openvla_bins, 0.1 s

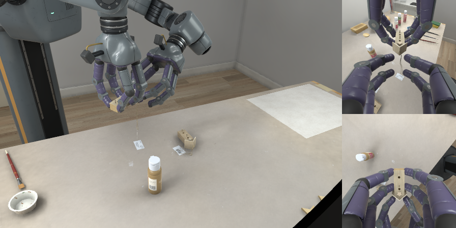R -129 -35 693, -2 85 52, -82 -31 48, 19, tips 22 -19 175, 22 20 175, -22 20 175, -22 -19 175. L -78 -52 766, -49 83 -27, -82 -32 48, 22, tips 22 21 175, 22 -21 175, -22 -21 175, -22 20 175. Camera 525, 2 -85 -52

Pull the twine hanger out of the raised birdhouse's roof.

128 128 128 128 128 128 8 128 128 128 128 128 128 128 128 128 128 128 128 127 129 127 128 128 128 36 128 131 129 128 124 130 128 124 130 128 132 130
